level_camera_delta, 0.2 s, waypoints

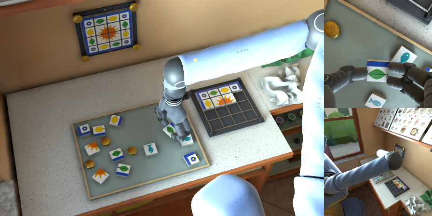R 50 1316 854, -1 100 0, 68 1 -74, 36, tips 0 -30 159, 15 28 160, -15 28 160. Base. Camera 1358, 1 81 59, 100 -1 0

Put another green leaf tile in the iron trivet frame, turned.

R544492529500508499485t500504498i500495499m500495499 B500500500
